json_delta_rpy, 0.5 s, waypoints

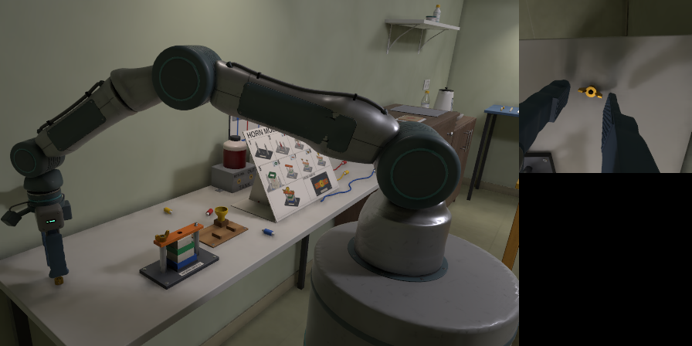R 591 459 44, 0 -1 -100, 100 -9 0, 50. Base. Camera -284 595 542, 73 -60 -33, -62 -78 5

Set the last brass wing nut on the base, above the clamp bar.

{"arm": {"position": {"x": -4.9, "y": -2.2, "z": -29.5}, "rotation": {"roll": 0.0, "pitch": 0.1, "yaw": -0.5}}, "base": {"forward": 0.0, "left": 0.1, "turn_left": 0.0}}
